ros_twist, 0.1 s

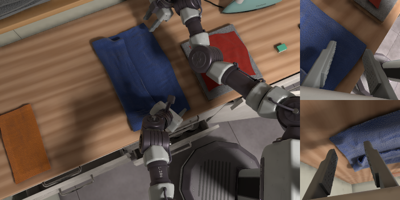R 566 -612 52, 43 25 -87, -50 87 0, 50. L 401 -273 47, -40 -58 -71, -83 56 1, 50. Camera 479 5 1097, 3 -26 -96, -99 -13 0

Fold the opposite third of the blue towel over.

right_twist: {linear: {x: 0.075, y: 0.051, z: 0.023}, angular: {x: 0.00, y: 0.00, z: 0.00}}
right_gripper: {position: 0.050}
left_twist: {linear: {x: 0.058, y: 0.014, z: 0.030}, angular: {x: -0.06, y: -0.09, z: 0.09}}
left_gripper: {position: 0.050}
